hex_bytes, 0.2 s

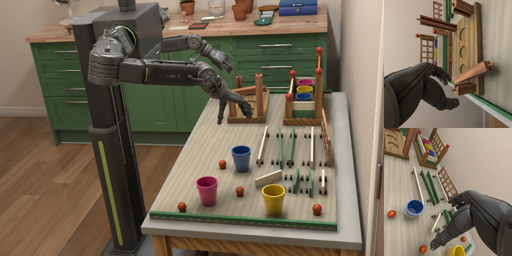R 69 647 1424, 0 100 0, 91 0 42, 81, tips 13 -10 103, 18 89 104, 3 90 105, -11 90 102, -24 88 86. L 86 742 2204, 44 80 40, -68 0 74, 40, tips 12 -13 105, 20 -66 105, 5 -66 105, -8 -34 56, -18 -33 50. Base. Camera 910, -4 43 90, 99 10 0

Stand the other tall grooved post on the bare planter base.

80080080080080080000080080080080080080080080080080080080080080080086D72D89090B75A96380C800800800800800800800800800800800800800800800800800800
